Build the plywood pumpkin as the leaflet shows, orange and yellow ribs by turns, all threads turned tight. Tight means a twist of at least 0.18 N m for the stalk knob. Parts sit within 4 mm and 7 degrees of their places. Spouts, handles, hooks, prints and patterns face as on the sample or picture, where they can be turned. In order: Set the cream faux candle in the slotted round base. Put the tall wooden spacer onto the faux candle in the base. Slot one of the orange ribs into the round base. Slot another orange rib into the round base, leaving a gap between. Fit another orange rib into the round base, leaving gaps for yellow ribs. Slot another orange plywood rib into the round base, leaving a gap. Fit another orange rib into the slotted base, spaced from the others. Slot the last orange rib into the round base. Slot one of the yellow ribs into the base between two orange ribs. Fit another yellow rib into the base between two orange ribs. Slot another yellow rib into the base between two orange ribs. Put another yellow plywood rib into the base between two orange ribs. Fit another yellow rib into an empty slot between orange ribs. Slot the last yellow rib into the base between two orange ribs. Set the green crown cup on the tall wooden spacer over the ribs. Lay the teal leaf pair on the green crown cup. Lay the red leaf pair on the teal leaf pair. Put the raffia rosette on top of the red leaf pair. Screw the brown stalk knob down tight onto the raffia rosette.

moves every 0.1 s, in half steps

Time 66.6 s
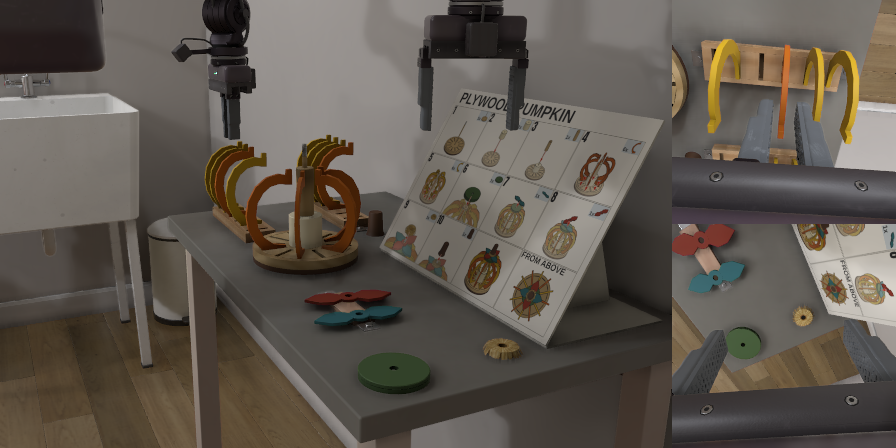C516 R540531472500600500600500507094e493440417 L451553585501600499457501590017e392454617

hold
hold
hold
L500516497e513518501
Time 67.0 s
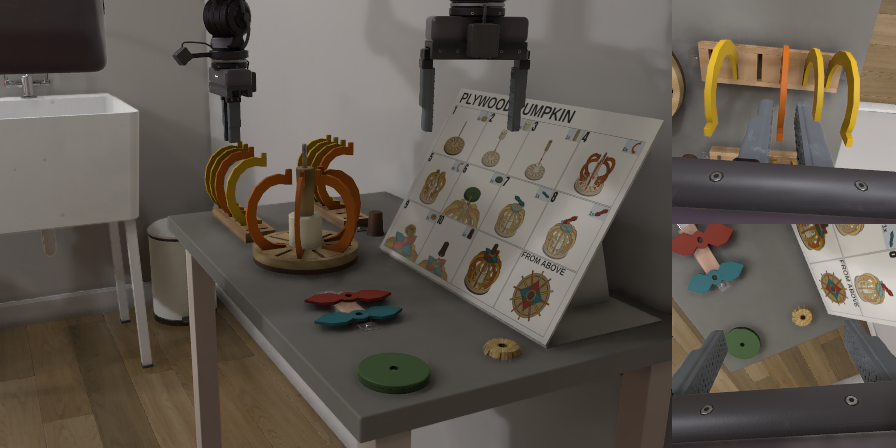C516 R540531471500600500600500507094e493440417 L451554585500600500457500590017e392454617

L500536497e517530502
L499546499e513538503
L500542500500502500483e510538504
L497524500e506526502
